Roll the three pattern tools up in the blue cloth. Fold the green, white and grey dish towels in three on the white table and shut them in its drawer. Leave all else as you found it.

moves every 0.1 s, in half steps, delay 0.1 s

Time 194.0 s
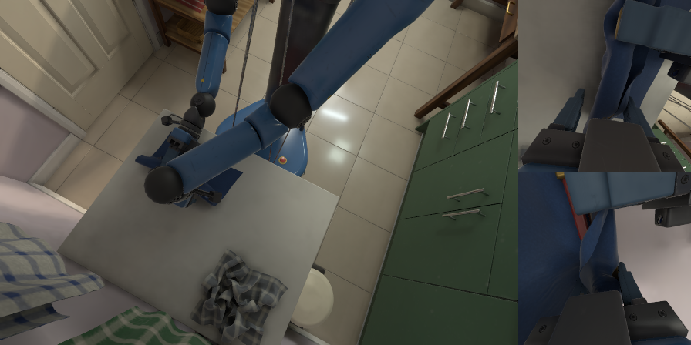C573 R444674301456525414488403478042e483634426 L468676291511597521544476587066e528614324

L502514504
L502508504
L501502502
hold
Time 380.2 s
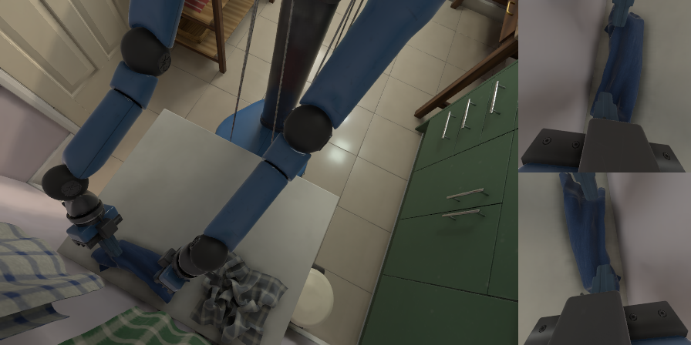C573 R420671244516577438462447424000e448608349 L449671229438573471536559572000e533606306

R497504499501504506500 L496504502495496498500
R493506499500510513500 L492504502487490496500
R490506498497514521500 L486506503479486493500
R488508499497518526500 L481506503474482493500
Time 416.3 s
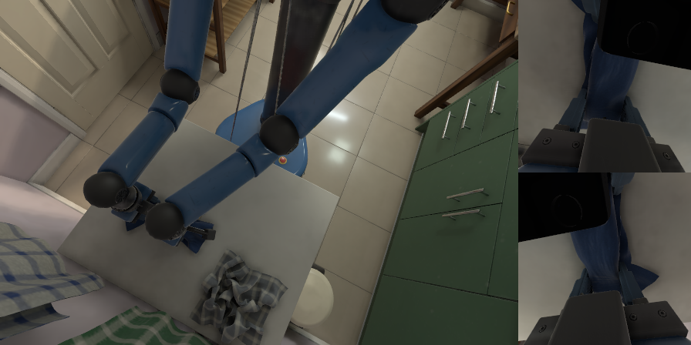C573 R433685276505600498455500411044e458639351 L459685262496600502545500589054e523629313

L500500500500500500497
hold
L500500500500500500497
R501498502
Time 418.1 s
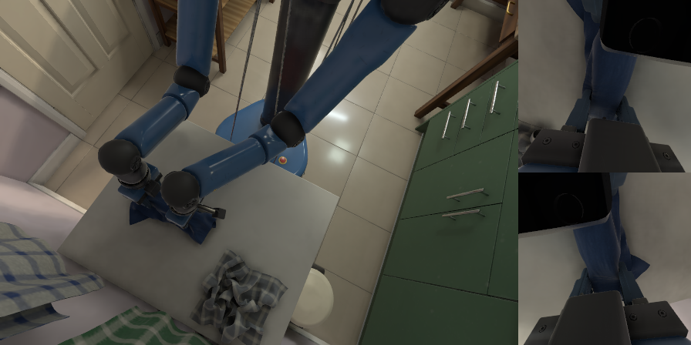C573 R436676283497598481456482412044e464648363 L462677269487598486545518588048e531641324

R473500446496500502500 L473500446498500501500
R477504454 L476504452498500501500
R488500477498500501500 L488500477498500501497
L498496496
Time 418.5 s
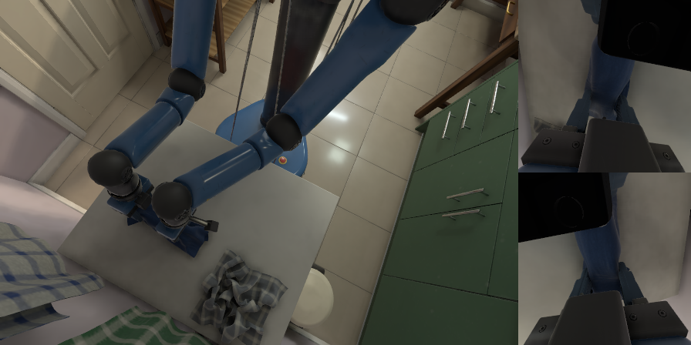C573 R431676272495597478456478413044e461644356 L457676259485597483544522587044e527636318

L502496504498500501497
hold
L500502500500500500497
hold
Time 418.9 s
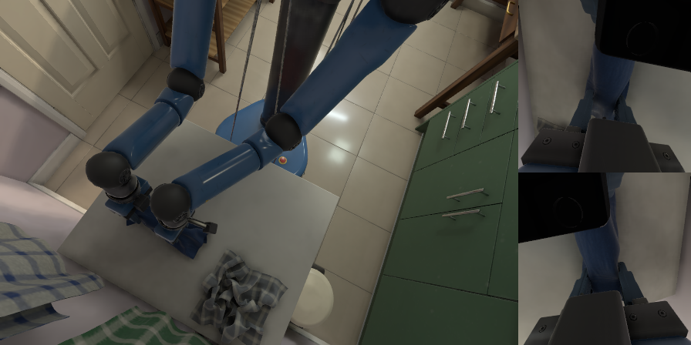C573 R431675272495597477456477413044e461643356 L457676259485597482544523587038e527636318

hold
hold
R498500496 L498498496
R495504489 L495500491
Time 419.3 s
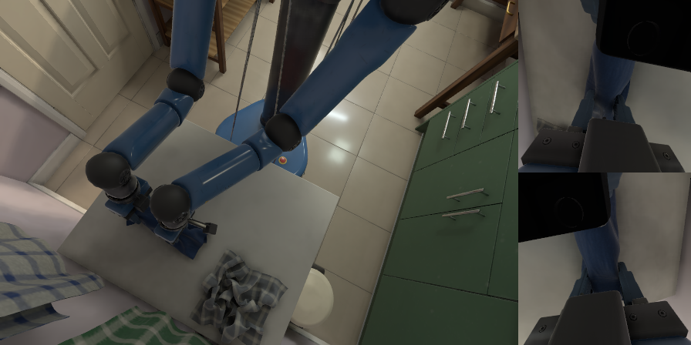C573 R431676272495597477456477413044e461643356 L457676258485597482544523587035e527635318

R490508480 L493500486
R488510477 L493500481
R487510475 L492500479
R488512477 L490502480
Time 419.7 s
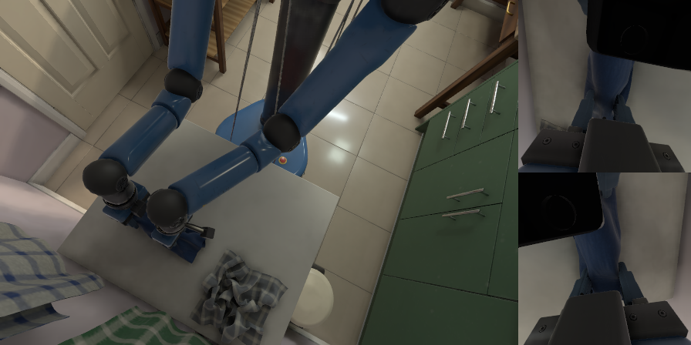C573 R429677268495597477456477413044e460641353 L456676255485597482544523587035e525633316

R488512477502502499500 L490500480
R490516480505502497500 L491500482
R492514484 L492500484
R495510489502500499500 L494502488
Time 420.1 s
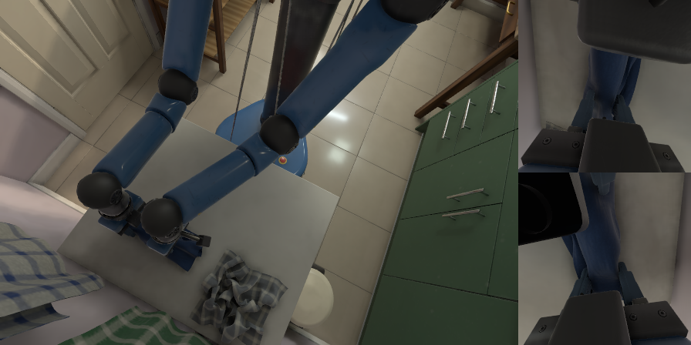C573 R426681263496598479455480413044e457636348 L453677251485597482544523587035e523629313

hold
R500500500
hold
hold
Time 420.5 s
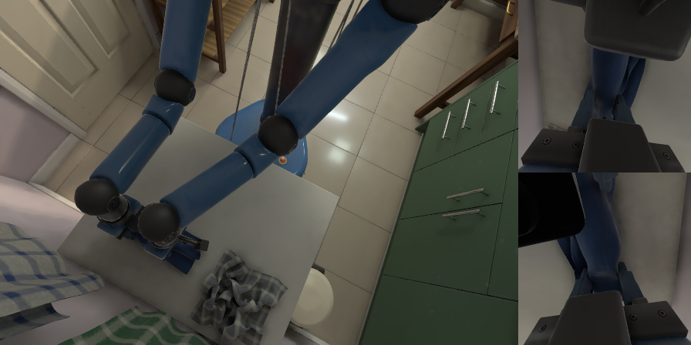C573 R426682261496598480455481413044e457635347 L453677249485597482544523587035e522627312

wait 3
R500498500 L500498500500500500508
hold
hold
R500498500501500502519 L500498500502500499521
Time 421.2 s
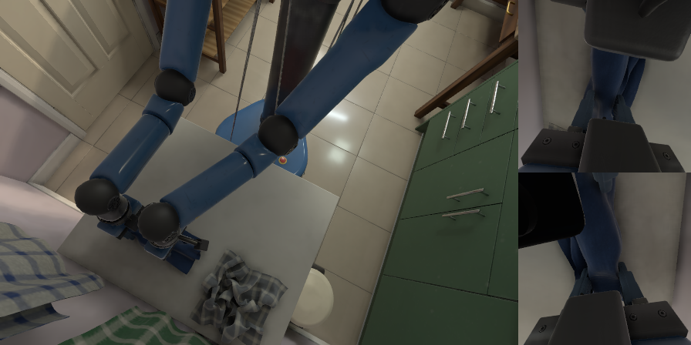C573 R426682261496598480455481413044e457635347 L453677249485597482544523587035e522627312

R500496500
R500492500500498500522 L500494500501500502505
R500470504496498500500 L505482502497500504500
R498448510492500502517 L511468504496500504500
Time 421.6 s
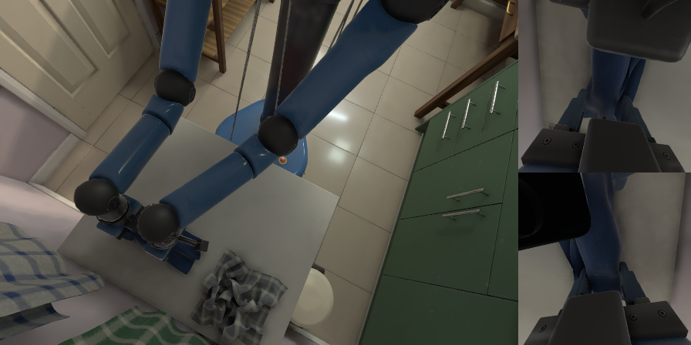C573 R426680261496598480456480412055e457635347 L453676249485597483544523587058e522626311

R497440517488500504500 L516462505496500504500
R496442522487498502491 L524462503496502506495
R488462533488498495500 L542474503498504510500
R480484546488496490493 L558488504500504513490
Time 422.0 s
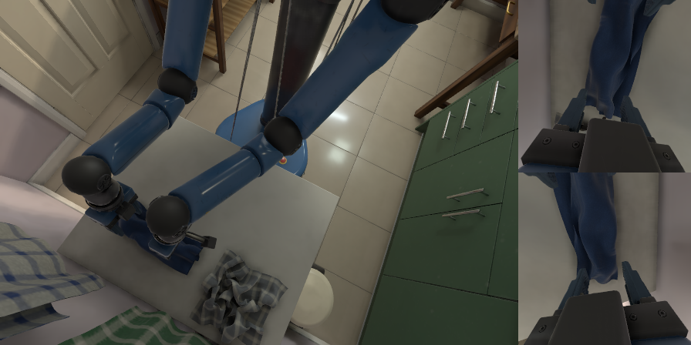C573 R425668265495596471457472414057e457638351 L457668250480596480544528586058e526631313

R479494551488496490500 L565496505503504514500
R479496551490496489493 L567496504503504514495
R480496553490494489500 L566496502501504515500
R479496551491496491497 L564498503503504514500
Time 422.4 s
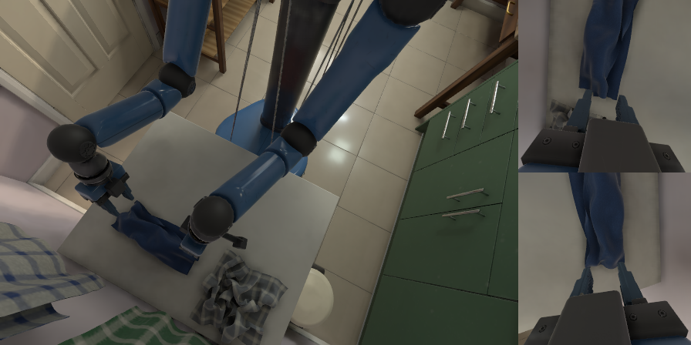C573 R420666277504593463457468415043e454644360 L472667251468593481543532585043e538642316

R482498540492498493500 L553498502504504512500
R488500529495498494500 L537498502502502508500
R494500514498498496500 L519500502
L504500500500502500497
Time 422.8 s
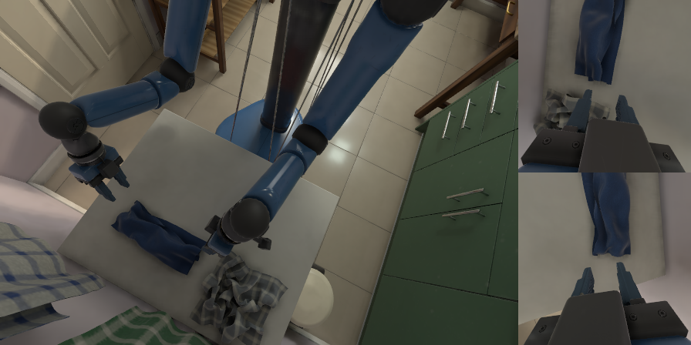C573 R417666285509590458458466416040e453648368 L482666252461590483542534584043e547647319

hold
L500500500500500500500
hold
hold
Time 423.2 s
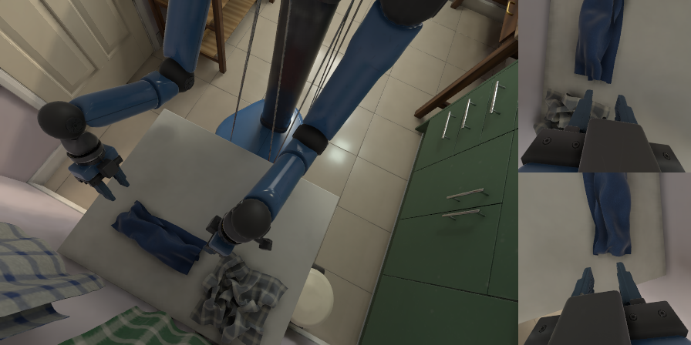C573 R417666285510591459458466416040e453648368 L482666251461590484543534584040e548647319

hold
R507508496504502503493 L488508504500498496494
R517518489507502505480 L473520509499496489481
R527530482512504510500 L458530514499496485500
R533538477515506512468 L448536517499494480488
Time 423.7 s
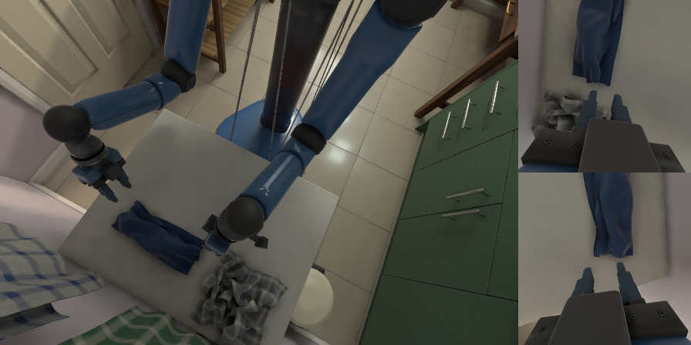C573 R418668284507592461458467415040e454648367 L479668252464592483543532584021e546647320

R538540474516506514500 L445538519498494479500
R537538477516506514475 L445538519498494479493
R529532483513506512500 L456530515498494483500
R521522487508504507500 L471520513498496487500
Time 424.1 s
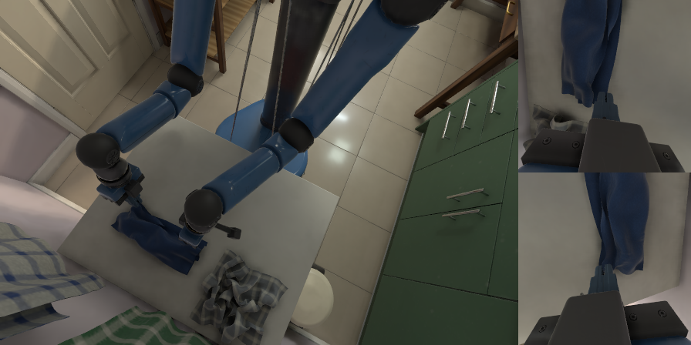C573 R426677278496596473457474414000e460647363 L467677256480596481544526586000e535642320

R512510492 L484510508
hold
R501498502500500500500
R501498502
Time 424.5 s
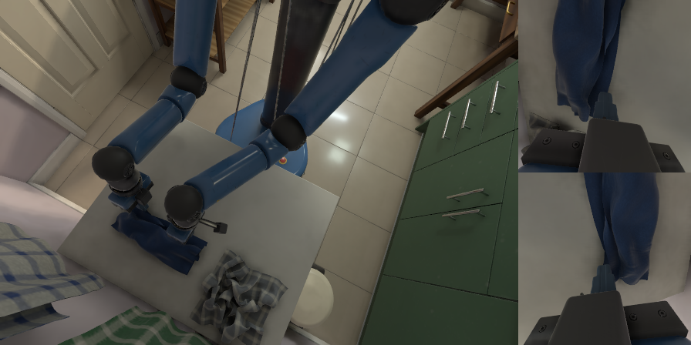C573 R429680276493597476456475414000e462647361 L463680258486597480544524587000e531640320

R500500500502500499500
R498508505508500498500 L499506498503500496500
R497516508514500497500 L498514496504500496500
R496516506514502497500 L498514496503500496500
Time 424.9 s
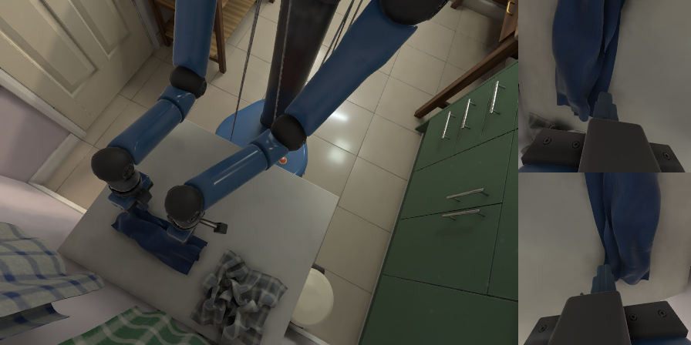C573 R429681277493598479456478413000e461646360 L463681258487597481544523587000e531639320

R496512500508502498500 L500510496503500496500
R496506496 L499504498
R495502491 L499502498
R494498488496500502500 L499502498
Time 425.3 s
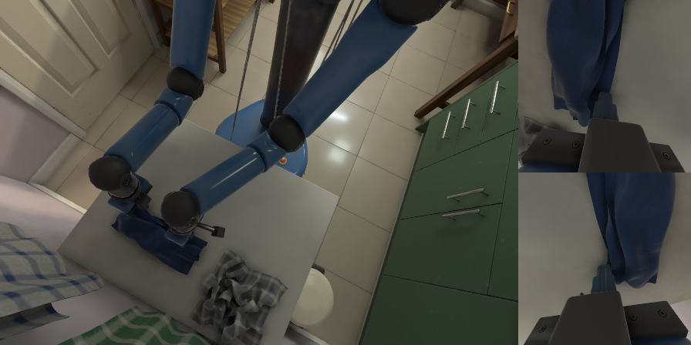C573 R428684277494599486455485412000e460644358 L463683257489598483544520587000e529637318

R494500488495500503500 L498502496498500501500
R496504493491500505500 L499504498496500502500
R498504496488500506500 L499506498495500503500
R500502500491500505500 L500504500
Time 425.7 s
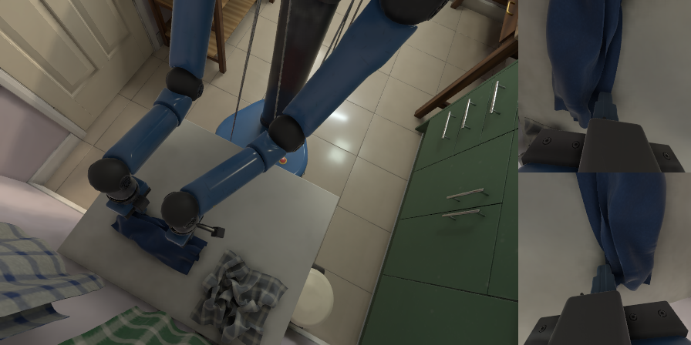C573 R427684275492598482455480413000e460644358 L462684256489598481544522587000e530638318

hold
L500500500498500501500
hold
hold
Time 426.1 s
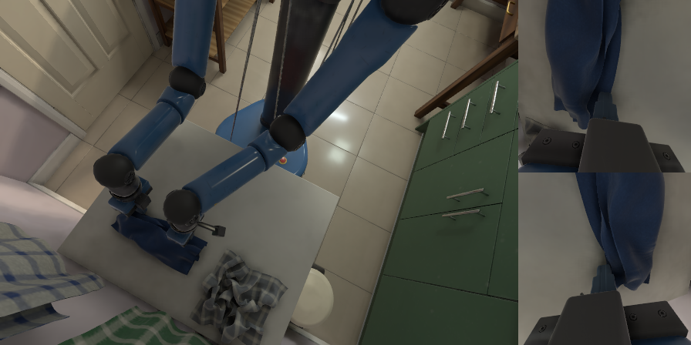C573 R427684275490597478456476414000e461646360 L462684256488597479544524587000e530639319

hold
R510486502498498496500 L505490497502502504500
R521474501495496494500 L511484495504502507500
R542480486493496490500 L516488492505502509500
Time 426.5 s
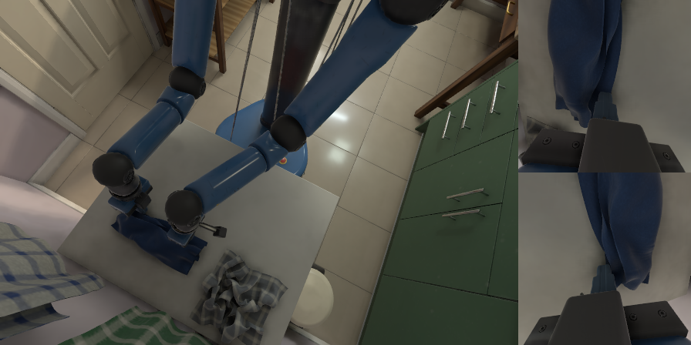C573 R428682275492597477456476413000e461646360 L463683256486597480544524586000e531639319

R562494468494496488500 L521496492505502509500
R570502460495496487500 L521500489505502509500
R566504462495496489500 L520502490505502509500
R545508473496498493500 L514506493
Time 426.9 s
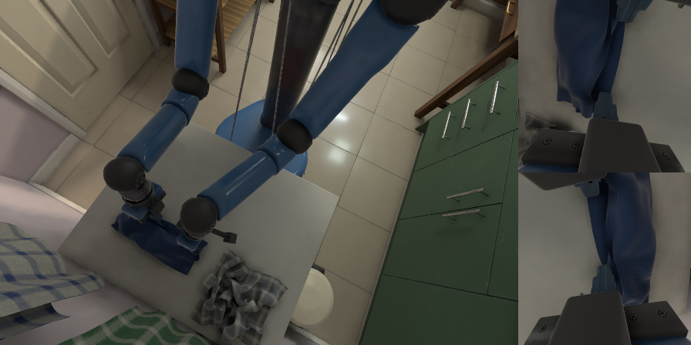C573 R441681268502596472457476413000e464645358 L467682254479596484544524587000e535641318

R524512486497500495500 L507508496502500504500
R508512494 L502508499
R504510498 L500506500
hold
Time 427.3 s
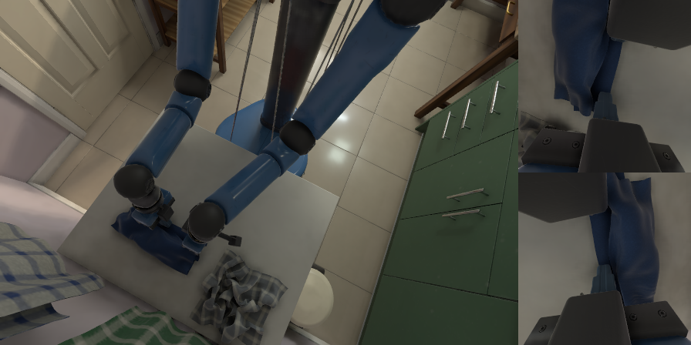C573 R446684265505596471456476413000e465645357 L469684253476596485544524587000e537642318

R500502500
hold
hold
R499504498500500500510 L501502497501502497510
R498506496500500500512 L501504497
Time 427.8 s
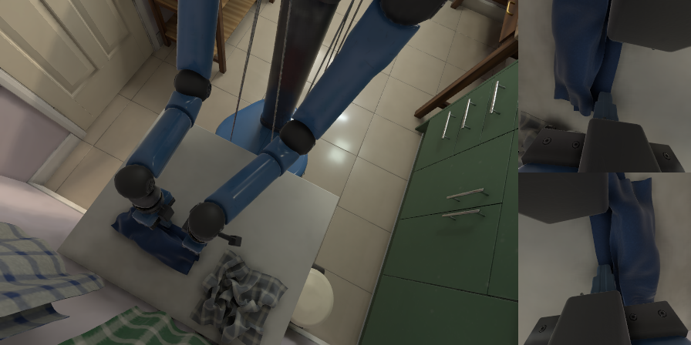C573 R446684265505596471456476413000e465645357 L469684253476596485544524587000e537642318

R496506496 L500504496500500500500
R495504494502500499519 L497502495500500500513
R497506495 L497502495
R497508495504500498507 L498504496502500499509
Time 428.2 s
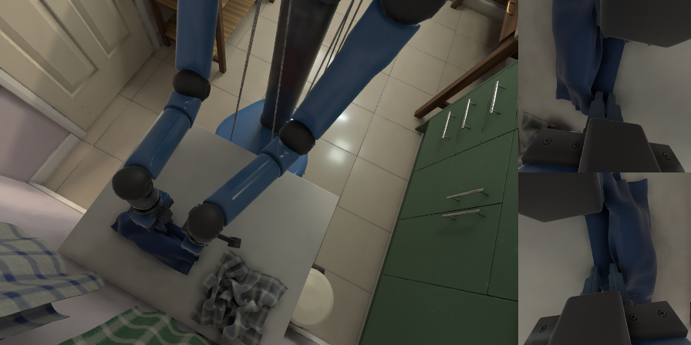C573 R445684263505596471456476413019e465644356 L469684252477596485545524586013e537641317

R496508493 L498504496
R497508495502500499506 L497504495502500499505
R496508493502500499500 L497504495
R496508493504500498507 L497504495502500499505
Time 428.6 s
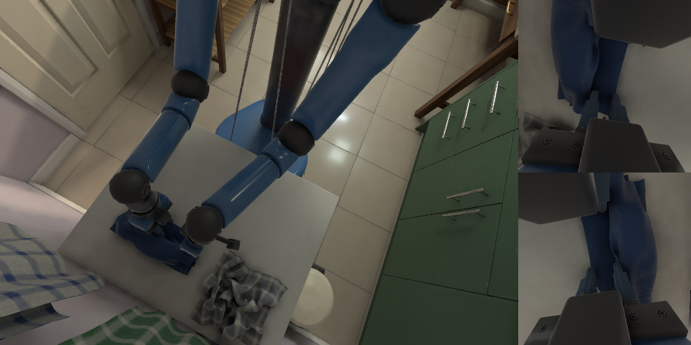C573 R445683262505596472456477413031e464642354 L468683251477596486545523586022e536640316

R495508491504500498500 L496504493
R496508493504500498506 L496506493502500499504
R496508493504500498500 L497504495
R496508493504500498506 L497506495504498498504
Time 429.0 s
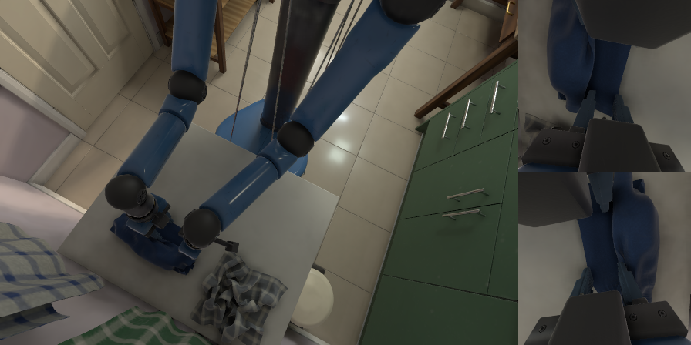C573 R444683261507597475456481412044e463640351 L468683250478597487545522587031e535639315

R495508491 L496504493
R496508493501500497507 L499504494502500499505
R494508492503500496500 L499504494503500501500
R495508494504500498500 L497506495504500498500
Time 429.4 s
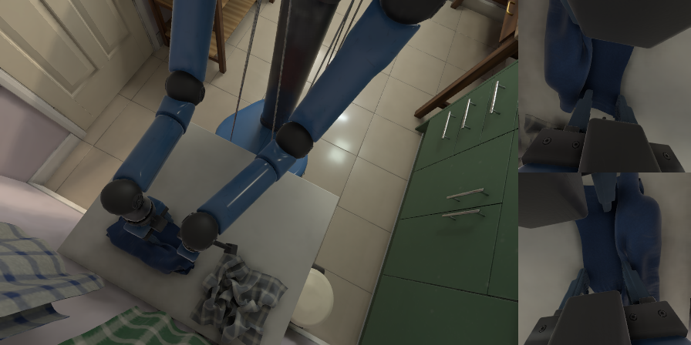C573 R444683260508597478456484412057e462638349 L467683249479597489545520587040e534637313

R495508491502500499497 L496504493
R495508491502500499500 L496504493502500499500
R495506494500500500496
R496506496500500500509
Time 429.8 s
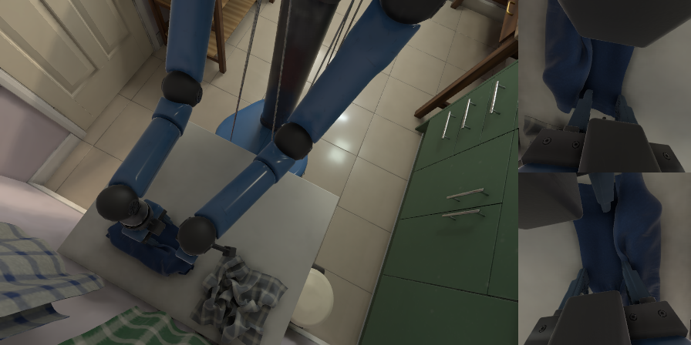C573 R443683259510598481456487411053e461635346 L467683249480598491545517588040e533635312

hold
hold
hold
hold
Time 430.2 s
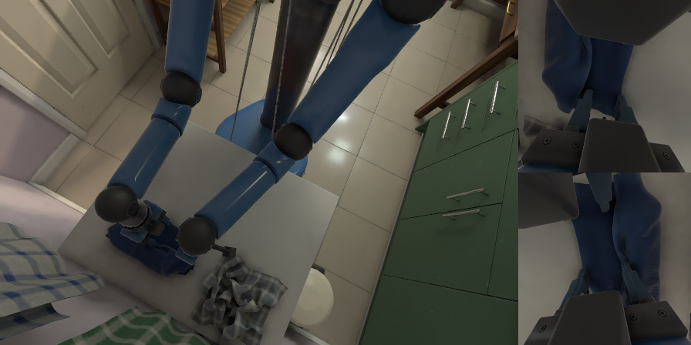C573 R443683258510598481456487411055e461634345 L467683248480598491545517588040e533635311

hold
R498506501498502501485 L499502498500500500495
R496502506504502503500 L497500499504500494500
R495498512512502505490 L496498502508498489492
R489496514517502507490 L496496504509498487500
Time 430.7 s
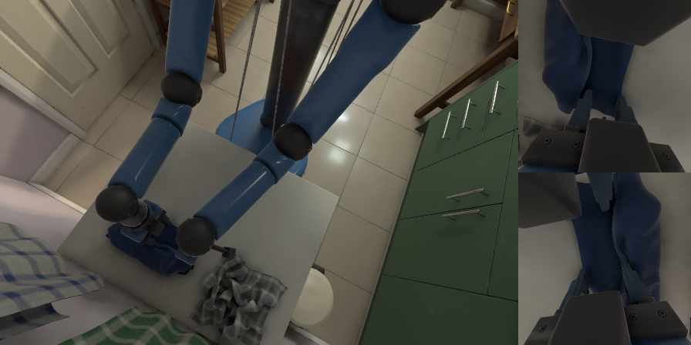C573 R443683259509598482455488411056e461635345 L467683248482598492545515588036e532634311

R488496515517502507490 L496496506510498484500
R485502514516502505490 L496500506510500484500
R486508512513500504500 L497506508507500487500
R492510506508500503500 L498510505504500494500
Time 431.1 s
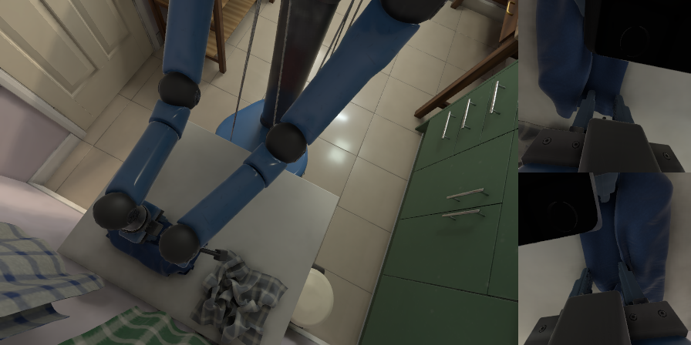C573 R440683261504600493454495411046e460631342 L466683249492600499545505589032e526626307

R496508502 L498508501
R500504500500500500497
L500500500500500500500
hold
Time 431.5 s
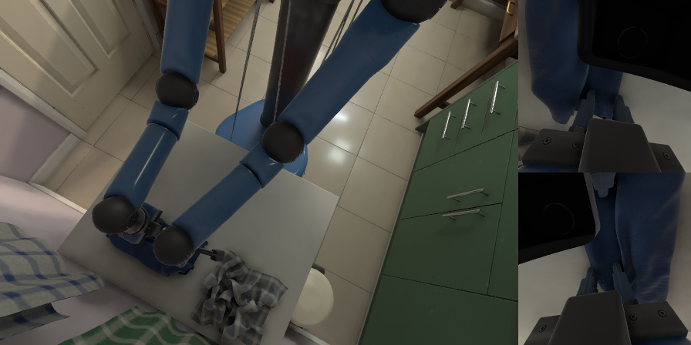C573 R439685263503600498454499411029e460629340 L465685250496600501545500589032e524624306

hold
hold
hold
R500496500
R501492497500498500500
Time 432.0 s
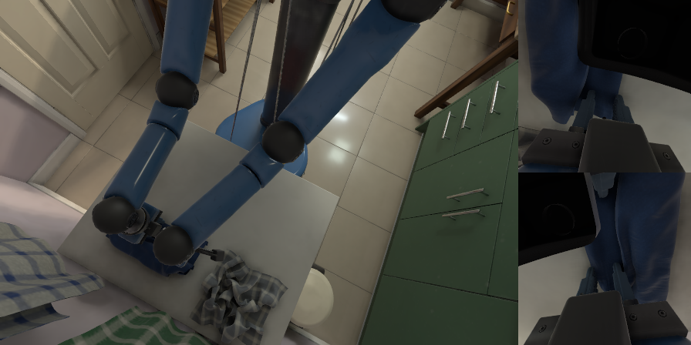C573 R439685263503600498454499411029e460629340 L465685250497600501545500589032e524624306

R499492494
R497496490
R499504494
R499508498
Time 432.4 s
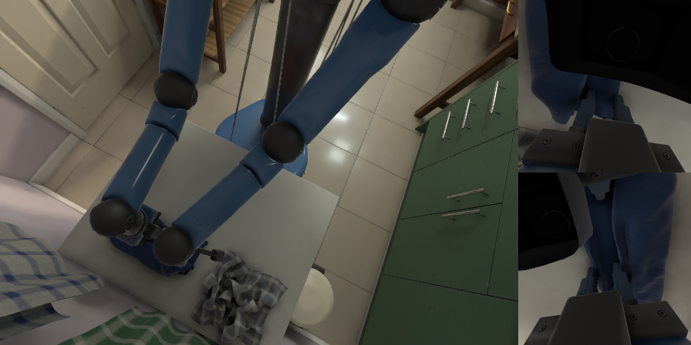C573 R438684261503600498455500411029e460628339 L465685250497600501545500589032e524624306

R500506500
R500502500
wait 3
R500504500 L500502500
R500506500 L500506500
R500508500 L500508500
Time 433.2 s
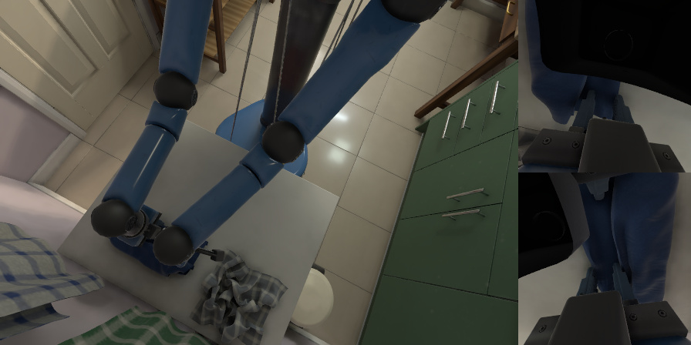C573 R438685261503600498455499411029e460628339 L465685250497600501545500589032e524624306

R500508500500500500496 L500508500500500500493
hold
R499510498502500499496
hold
